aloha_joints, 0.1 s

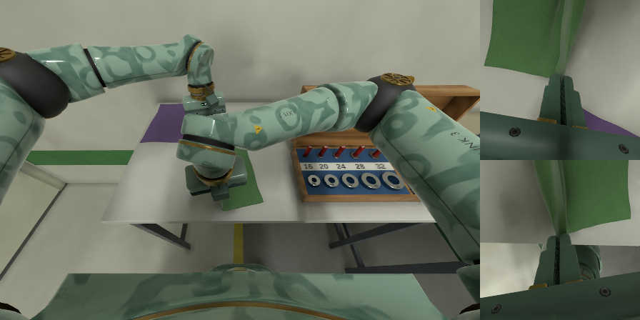R joints 94 4 -91 117 -137 112 63, 319 49 108, 11 3 -99, 24 -97 -1, 3. L joints 102 20 -101 75 -105 105 -147, 520 96 108, -22 -5 -98, -23 97 1, 2. Torso joints 313. Base. Head 0 54. Camera 149 0 479, 58 0 -81, 0 -100 0
[1.786, 0.343, -1.766, 1.301, -1.833, 1.838, -2.563, 0.02, 1.646, 0.067, -1.581, 2.051, -2.394, 1.958, 1.099, 0.02, 0.313, 0.000, 0.000, 0.000, 0.001, 0.949]

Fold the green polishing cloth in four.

[1.786, 0.342, -1.771, 1.298, -1.834, 1.840, -2.566, 0.03, 1.644, 0.063, -1.583, 2.047, -2.396, 1.955, 1.101, 0.03, 0.313, 0.000, 0.000, 0.000, 0.002, 0.949]
